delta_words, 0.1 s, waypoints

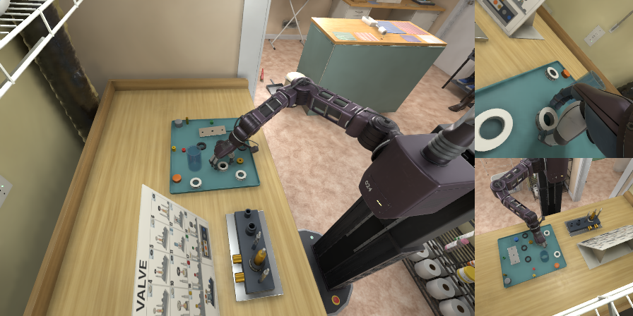R 4 698 558, 0 100 0, -94 0 -35, 48, tips 13 10 104, 20 70 105, 6 71 105, -8 34 55, -18 33 50. Base. Camera 723, 7 76 65, 100 -9 0

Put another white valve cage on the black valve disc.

R down 7 near 1 tipaway 0 open 1t500501500i500500500m500500500r500500500l501500500 B500501500
